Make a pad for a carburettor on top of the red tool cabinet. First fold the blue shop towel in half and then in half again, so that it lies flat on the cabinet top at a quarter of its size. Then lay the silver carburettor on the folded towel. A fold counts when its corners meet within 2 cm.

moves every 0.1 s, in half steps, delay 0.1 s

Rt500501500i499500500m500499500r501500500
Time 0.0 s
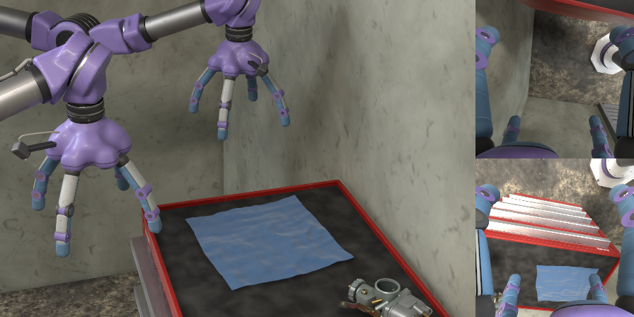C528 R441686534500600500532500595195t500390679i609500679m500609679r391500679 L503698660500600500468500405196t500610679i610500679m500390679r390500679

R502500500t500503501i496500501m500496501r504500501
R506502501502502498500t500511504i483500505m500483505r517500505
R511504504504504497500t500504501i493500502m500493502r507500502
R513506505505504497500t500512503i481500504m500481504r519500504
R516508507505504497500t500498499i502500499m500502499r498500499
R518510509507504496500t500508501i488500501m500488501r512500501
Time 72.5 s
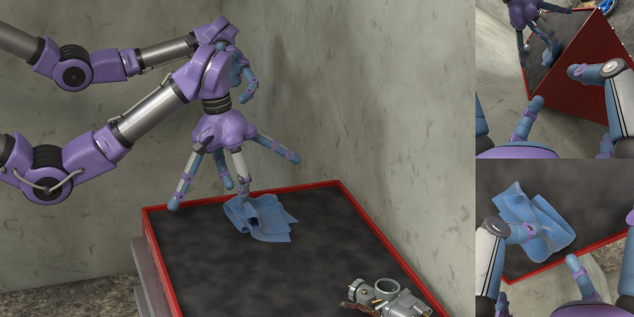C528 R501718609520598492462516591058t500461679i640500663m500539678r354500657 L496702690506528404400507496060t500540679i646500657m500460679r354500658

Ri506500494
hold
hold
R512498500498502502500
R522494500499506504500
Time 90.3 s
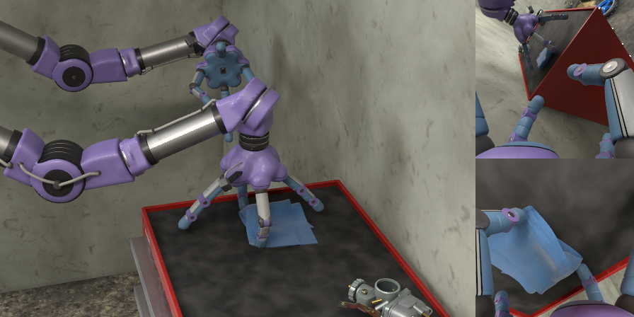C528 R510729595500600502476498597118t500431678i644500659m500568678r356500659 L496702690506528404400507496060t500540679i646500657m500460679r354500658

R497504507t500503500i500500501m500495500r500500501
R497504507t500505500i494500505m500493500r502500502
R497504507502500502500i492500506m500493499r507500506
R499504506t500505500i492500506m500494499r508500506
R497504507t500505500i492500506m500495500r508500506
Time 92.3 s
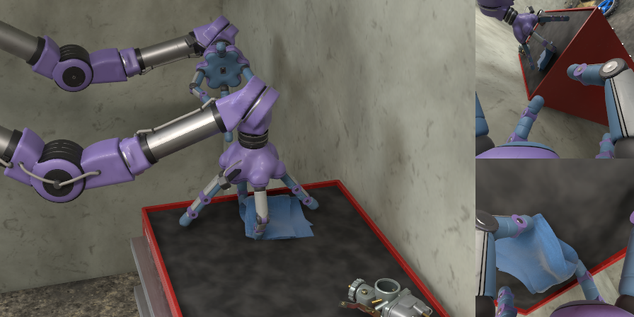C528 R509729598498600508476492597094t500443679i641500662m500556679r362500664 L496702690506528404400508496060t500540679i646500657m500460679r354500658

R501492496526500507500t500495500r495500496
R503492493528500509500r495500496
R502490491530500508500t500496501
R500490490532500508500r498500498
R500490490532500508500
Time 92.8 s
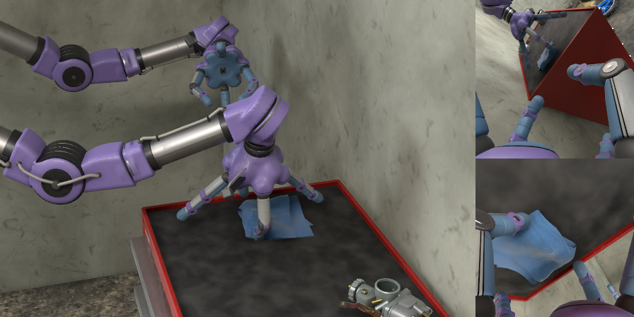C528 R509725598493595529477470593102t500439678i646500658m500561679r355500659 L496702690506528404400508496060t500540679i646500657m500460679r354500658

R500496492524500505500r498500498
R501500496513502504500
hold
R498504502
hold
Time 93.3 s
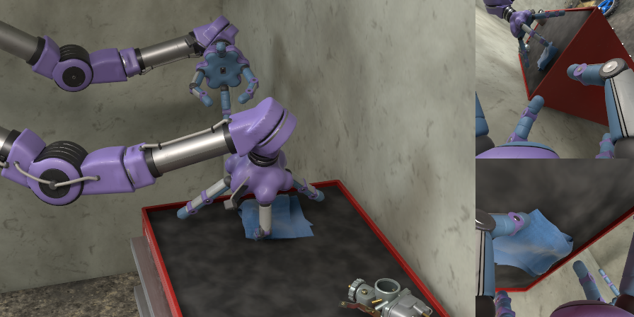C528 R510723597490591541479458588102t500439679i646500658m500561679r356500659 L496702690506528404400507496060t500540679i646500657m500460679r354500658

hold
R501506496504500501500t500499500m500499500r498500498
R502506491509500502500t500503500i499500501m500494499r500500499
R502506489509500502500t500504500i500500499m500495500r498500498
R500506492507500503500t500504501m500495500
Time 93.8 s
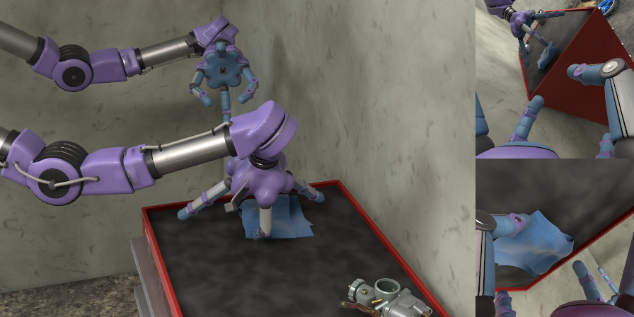C528 R510723596490590543479456587096t500442678i645500658m500558679r358500661 L496702690506528404400508496060t500540679i646500657m500460679r354500658

R501504496507500503500t500504500m500496500
R501504496t500501500i503500497
R501504496t500503500i501500499m500493499r500500499
R499504496502502500500t500499501i505500495m500499500r497500497
Rt500503500i503500497m500495499r498500498
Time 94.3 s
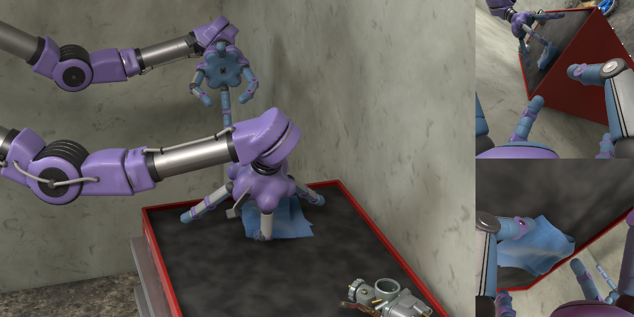C528 R510724594489588546479453586083t500449678i640500663m500551678r359500662 L496702690506528404400508496060t500540679i646500657m500460679r354500658

R500504498t500501501i506500494m500499501r494500495
Rt500501500i505500496m500496499r496500496
R500504500498500500500t500498501i507500494m500501501r495500495
R499508504487500498500t500498501i503500497m501500500r496500496
R498512509475500495500i504500497r497500497
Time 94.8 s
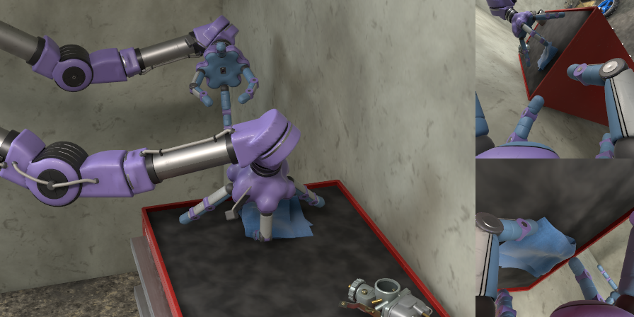C528 R510725594490589545480454586077t500453678i644500660m500549679r359500662 L496702690506528404400507496060t500540679i646500657m500460679r354500658

R496514513468500492500r497500497
R496514513468500492500t500495502m500501500
R496514513468500492500t500494502r497500497
R498514511472500493500t500491502m499503500r494500495
R498514511477500496500t500490501
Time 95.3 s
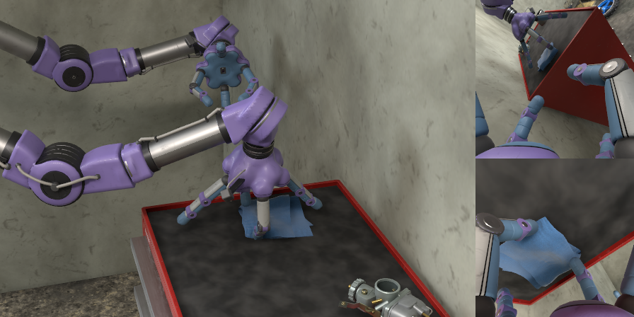C528 R510727596496598519478480596078t500452678i646500658m500550679r361500663 L496702690506528404400507496060t500540679i646500657m500460679r354500658

R498512509481500498500t500490501r493500493
Rr497500497
Rm500501500r498500498
Rr496500496
Rm500502500
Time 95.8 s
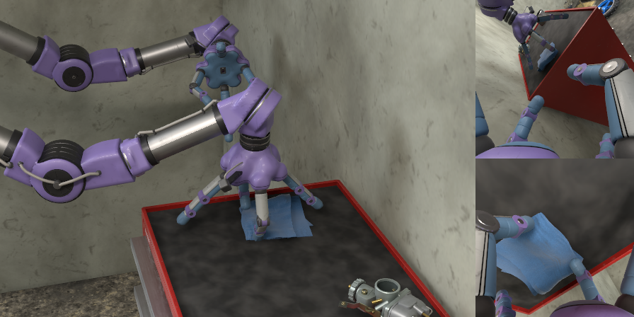C528 R510729597498600508478491597087t500445679i646500657m500551678r357500660 L496702690506528404400508496060t500540679i646500657m500460679r354500658

Rt500501500i499500501m500497499r498500498
R498506498500500500500t500504499i493500506m500494499r501500501
R493506495498500498500r504500503
R489506494495500497500t500503500i492500506r505500504
R486506491495500495500i492500506
R485506487i493500505r504500503
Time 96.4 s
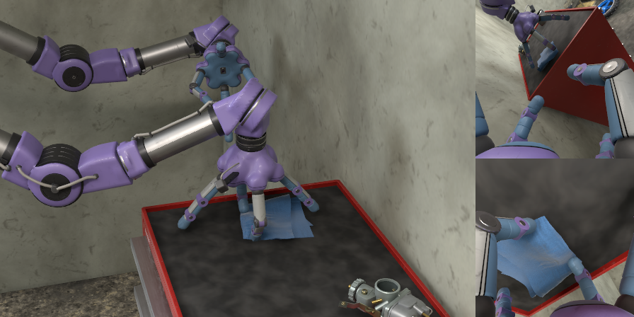C528 R508729595501600505477495597076t500450678i637500665m500546678r362500664 L496702690506528404400507496060t500540679i646500657m500460679r354500658

R485504485499500496500i497500503m500500501r502500501
R487504484i501500499r501500500
R485504485502500498500i503500497r499500499
R487502486i505500496r497500498
R489502488502500500500i506500496r496500497
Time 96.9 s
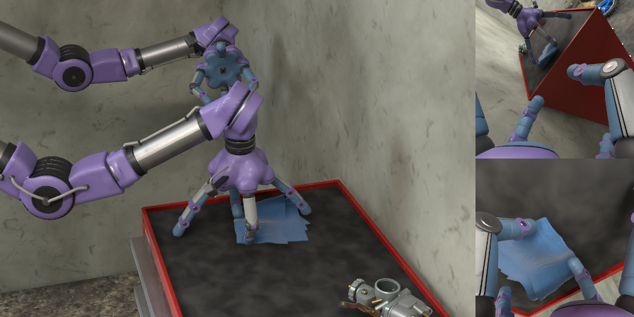C528 R504729592504600505477496597076t500451678i636500665m499547678r363500665 L496702690506528404400507496060t500540679i646500657m500460679r354500658

R492504491t500499501i505500497r496500497
R495504495500500500500i502500498m501500500
Ri503500497r497500498
Rr498500498
hold
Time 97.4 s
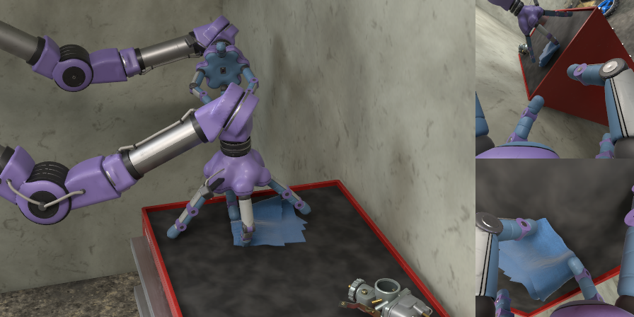C528 R503729590504600505477497597075t500452678i639500664m500547678r358500661 L496702690506528404400507496060t500540679i646500657m500460679r354500658

R500500502502500500500r499500499
R504484501506504499500
R511466502510508500500r495500496
R519460502510512500500m500501500r495500496
R521468504511514502500i508500493m500503500r495500496
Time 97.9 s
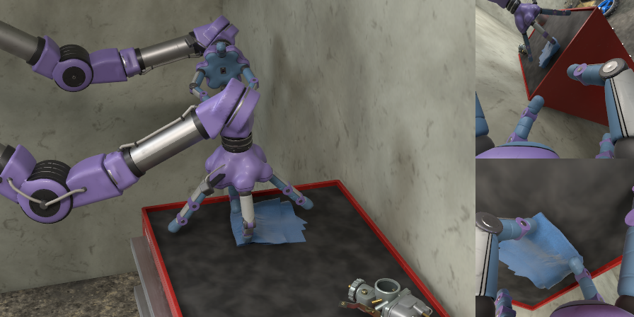C528 R505725591505599509481492598077t500450679i639500663m500547678r358500661 L496702690506528404400507496060t500540679i646500657m500460679r354500658

R527480505513516502500m500504500
R532486506515518503500t500501500i505500496m500502500
R538490507517522503500i502500498
R542490506517526503500t500499500
R544492505517528503500t500503499i499500500m500495499r502500502
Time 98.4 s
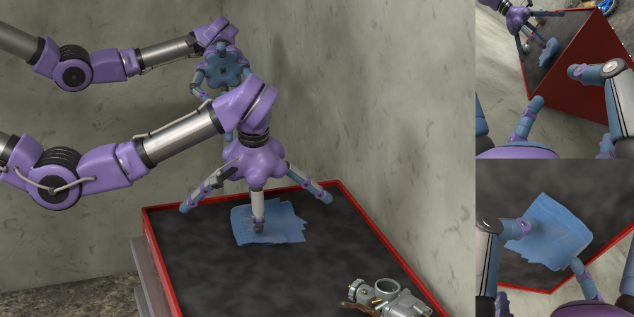C528 R513721593505598520498480598079t500451679i645500658m500550679r354500658 L496702690506528404400507496060t500540679i646500657m500460679r354500658

R547494509516528501500t500503500i501500499m500497500r500500499
R547496511516528499500t500502500i499500500r501500501
R547498509516530499500t500502501i502500499m500498501r499500499
R544500507514530497500t500502500i499500501m500497500r498500498
R542502508511530496500i501500499r497500497
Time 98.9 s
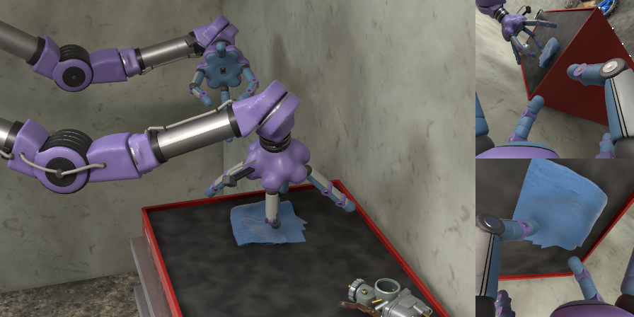C528 R525719595509594532523466591073t500454679i646500658m500546679r356500660 L496702690506528404400507496060t500540679i646500657m500460679r354500658

R541502510509530496500t500503499i498500502m500495499r499500499
R539506513509532496500t500502500i501500499m500499500r497500497
R540508514509534496500t500502499i499500501m500497499r498500498
R540512514507534495500t500501501i501500499m500500501r497500497
R540512514505534495500t500501500i499500501m500497500r498500498
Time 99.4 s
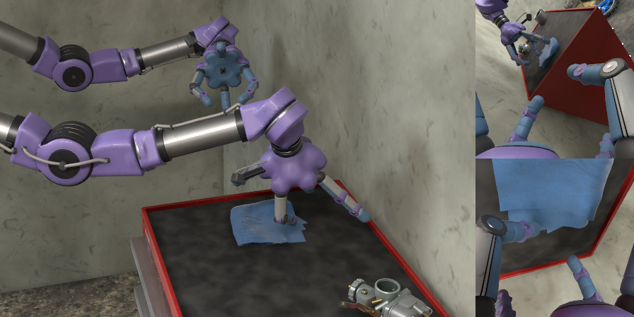C528 R537721599523590536549457576065t500457678i645500658m500542678r358500661 L496702690506528404400507496060t500540679i646500657m500460679r354500658

R536514515505532495500t500502500i493500506m500495499r501500501
R522508510504522497500t500501500i501500499m499500500r495500496
Rt500500501m500502501r495500496
R500502500500502498500m500503501
hold
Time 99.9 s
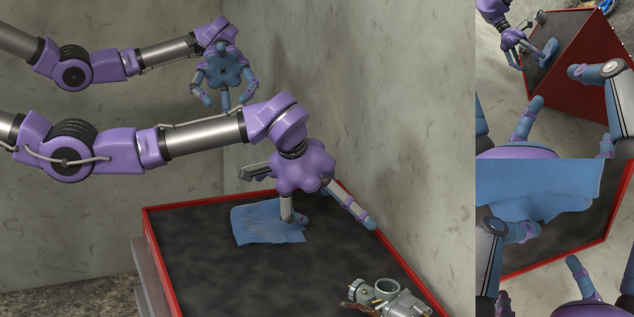C528 R542722600530589534560455566064t500458679i645500658m500541679r355500659 L496702690506528404400507496060t500540679i646500657m500460679r354500658

hold
hold
R500508500
R502516500
R502518500
R500510502
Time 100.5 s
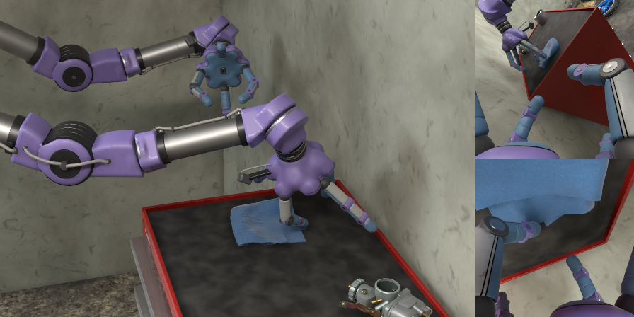C528 R542724600530589534559455566065t500458679i646500657m500542679r354500658 L496702690506528404400508496060t500540679i646500657m500460679r354500658

R501506504t500499500
R501506506
R502504510
R502504512
R505504513t500497501
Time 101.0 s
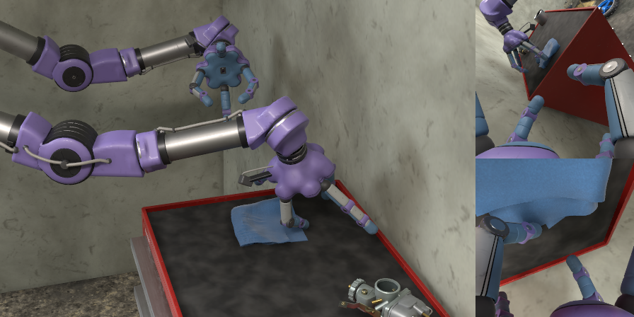C528 R543725601530589534559455566063t500460678i646500657m500542679r354500658 L496702690506528404400508496060t500540679i646500657m500460679r354500658

R503504514t500496501
R502504512
R502502510
R501498506
R500492502t500497501
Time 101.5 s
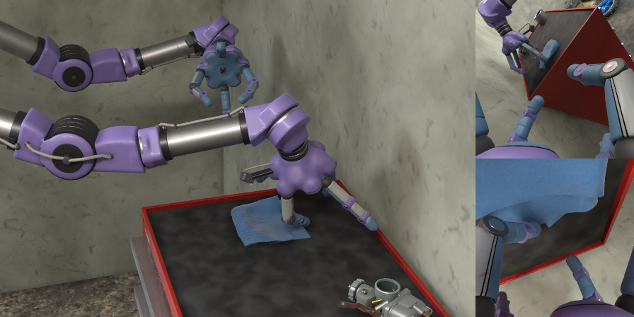C528 R543725604530589534559455567064t500458679i646500657m500542679r354500658 L496702690506528404400507496060t500540679i646500657m500460679r354500658

R498484492
R496480480t500499500
R494486458t500502500
R493496442
R490506439
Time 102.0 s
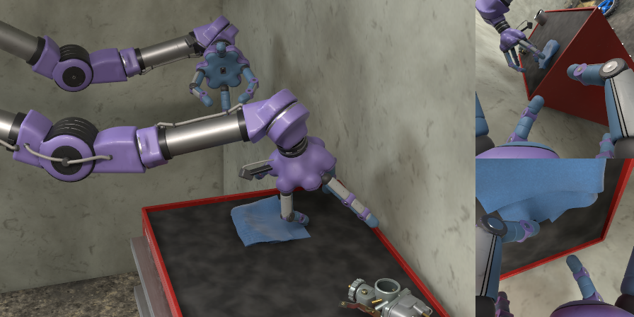C528 R542722599531589534559454566066t500456679i646500657m500542679r354500658 L496702690506528404400507496060t500540679i646500657m500460679r354500658

R490508449
R494506471
hold
hold
hold
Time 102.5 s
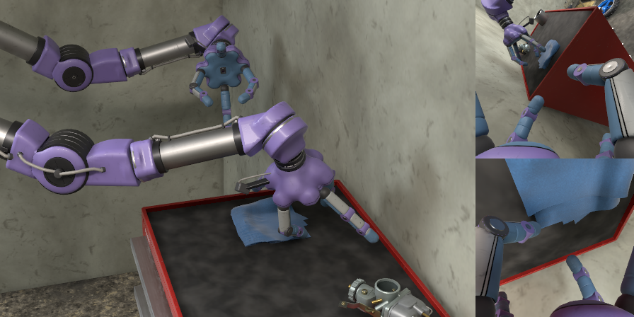C528 R541723590530589534559454566065t500458679i646500657m500542679r354500658 L496702690506528404400507496060t500540679i646500657m500460679r354500658

hold
R493496505495488503500t500501500m500499500
R487490509491476508500t500502500
R486488511489472508500t500505498i497500503m500494498r502500502
R484492509489472508500t500501500i500501500m500499500r500500499
R480496510489470506500t500504499i498500502m500495499r501500501
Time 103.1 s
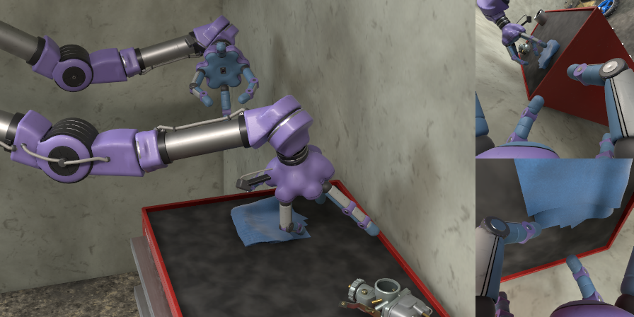C528 R539722591523592533551460576061t500460679i646500658m500541679r354500658 L496702690506528404400507496060t500540679i646500657m500460679r354500658

R480496510489468506500t500499501i501500499m500502501r499500499
R476500511489466504500t500503499i499500501m500496499r499500499
R474500511489464504500t500499500i501500499m500501500r497500497
R470502514489462504500t500503499i499500501m500496499r499500499
R470500512490460502500t500501501i501500499m500500501r497500497
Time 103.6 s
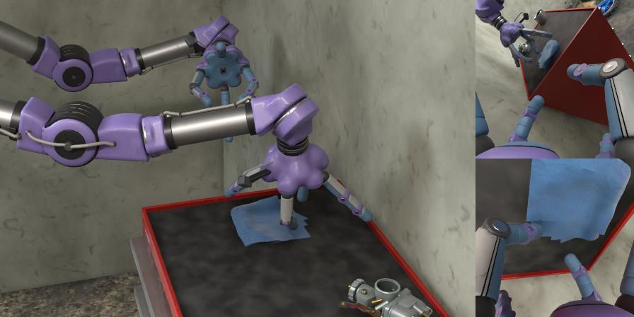C528 R531721594508596528525471592056t500462678i645500658m500537678r357500660 L496702690506528404400507496060t500540679i646500657m500460679r354500658

R468502513490460502500t500502500i499500501m500498500r498500498
R469504510490462502500t500501501i501500499m500500501r497500497
R472504512490466502500t500503499i499500501m500496499r497500498
R474506511490470500500t500499500i501500499m500501500r496500496
R477504509490474500500t500500501m500500501
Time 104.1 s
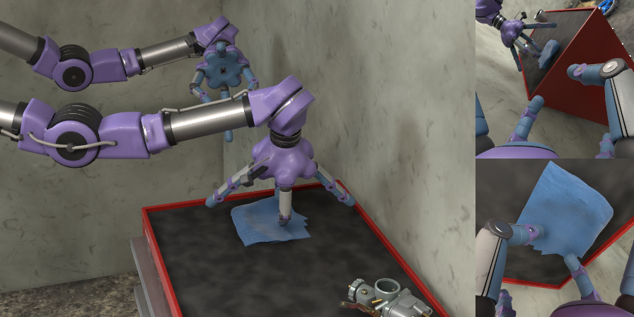C528 R524722597499598521495479598051t500465679i645500658m500536678r358500661 L496702690506528404400507496060t500540679i646500657m500460679r354500658

R479506508488478500500t500499501m500501501
R487506507487484498500
R491512506487490496500t500502499m500498499
R496522503485496497500t500501500m500499500
R497532505483500497500
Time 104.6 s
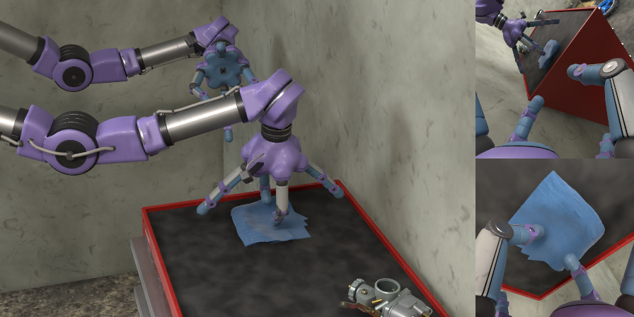C528 R520724598498599510478490597052t500465679i646500658m500536679r354500657 L496702690506528404400507496060t500540679i646500657m500460679r354500658

R498530502487500498500
R500520502493500497500
R500510500
R498508500t500499500
R493508495
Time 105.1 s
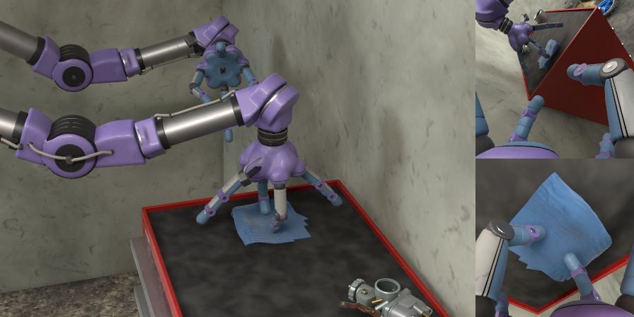C528 R519729598500600501477499597049t500466679i646500658m500535679r354500657 L495702690506528404400508496060t500540679i646500657m500460679r354500658

R486506491t500498500
R480506484
R476506480
R473506479
R473506477t500498501
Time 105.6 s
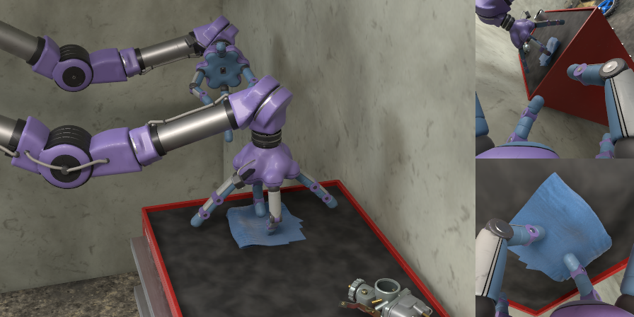C528 R516729596501600501477499597050t500466678i646500658m500535679r354500657 L496702690506528404400507496060t500540679i646500657m500460679r354500658

R473506477
R475506476t500497502
R478506480
R481506485m501500500
R488506490
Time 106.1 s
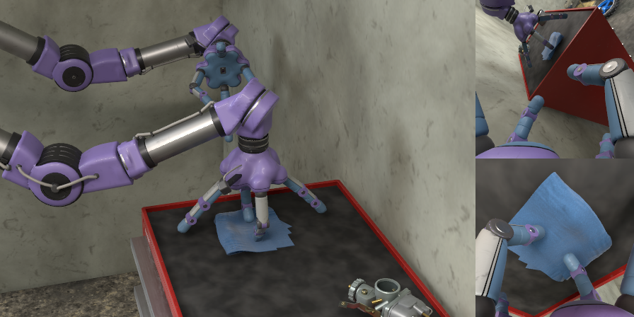C528 R509729590501600501477499597050t500466679i646500658m500535679r354500657 L496702690506528404400508496060t500540679i646500657m500460679r354500658

hold
hold
hold
R500490498509500504500t500497501
R502476498518498507500
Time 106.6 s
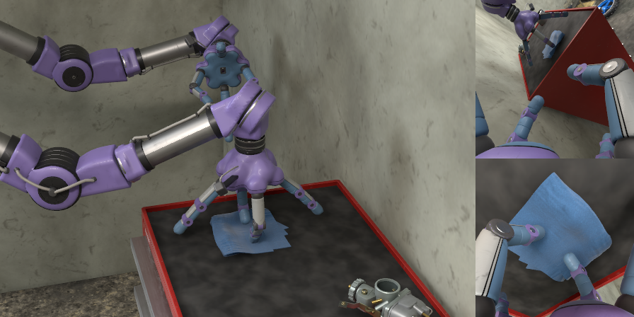C528 R508728590500600503477497597051t500464679i646500658m500535679r354500657 L496702690506528404400507496060t500540679i646500657m500460679r354500658

R509472502515490505500t500498501
R516478511509484504500t500502499m500499499
R524484520505476503500m500499500
R531488524502468502500t500503499
R534492528500468502500t500505498i496500503m500495498r504500503
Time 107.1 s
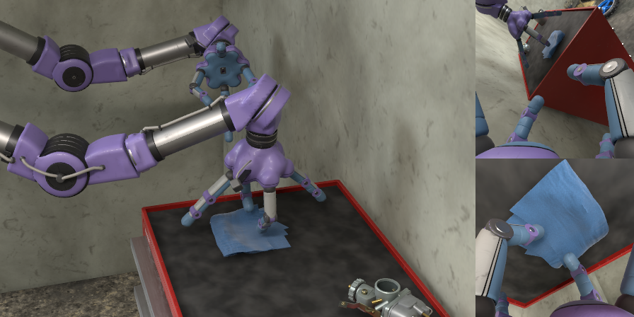C528 R512724592495599510464488592050t500465679i646500658m500534679r354500657 L496702690506528404400507496060t500540679i646500657m500460679r354500658

R534496528498470500500t500501500i501500500m499500500r499500500
R532498526496474499500t500502499i499500501m500496498r502500502
R531500524495478497500t500500501i503500498m500500501r498500499
R532504526493480495500t500501499i499500501m500498499r501500501
R529506525493482495500t500502499i493500505m500497499r506500505
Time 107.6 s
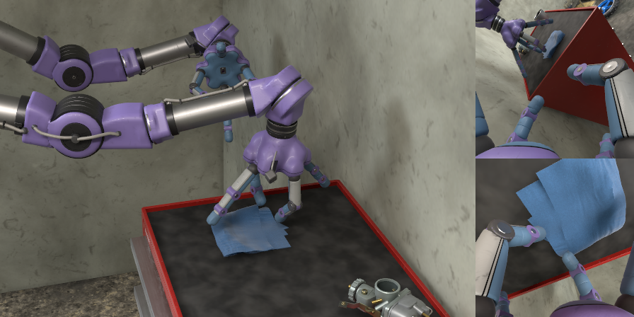C528 R520723599491599507442490581044t500468678i646500658m500531678r355500658 L496702690506528404400507496060t500540679i646500657m500460679r354500658

R520504516495490495500t500501500i499500500m500499500r500500499
R509500506t500502499i497500502m500497499r503500503
Rt500502500i496500504r507500505
Rt500498501i504500497m500503501r497500498
Rt500500501i503500498m500499500r498500498
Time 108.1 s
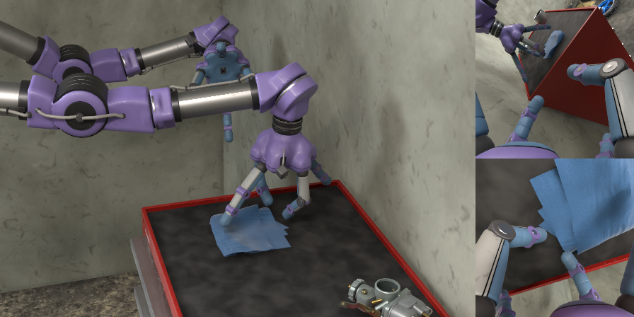C528 R523724602493600503437493577038t500470677i640500662m500528677r361500664 L496702690506528404400507496060t500540679i646500657m500460679r354500658

Rt500501500i497500502m500498500r496500497
R500502500i492500506r502500501
R500512500498498500500t500498501i503500497m500503502r495500496
R500522500496496499500
R500526502494498499500t500498501
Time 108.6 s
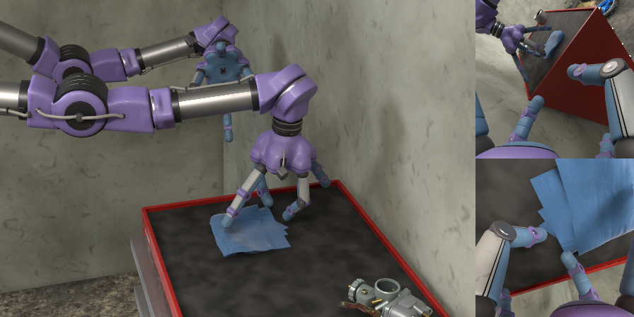C528 R523726601494600502436495577042t500469679i643500660m500530678r357500660 L496702690506528404400507496060t500540679i646500657m500460679r354500658

R500524502494500499500
R502518502r499500499
R500512500
Rm500501500
R500506500
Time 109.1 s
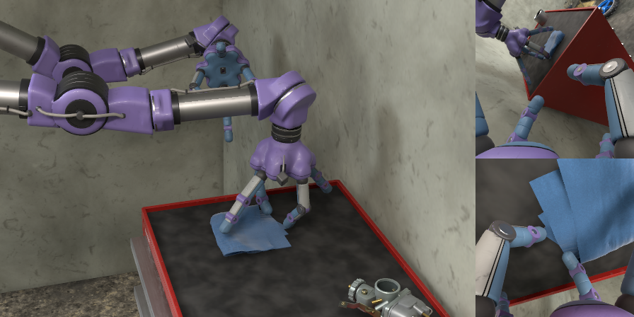C528 R524729602494600499436497577043t500469678i645500658m500531679r354500658 L496702690506528404400508496060t500540679i646500657m500460679r354500658

hold
R498506500t500498501
hold
Rm499501500
Rt500497501
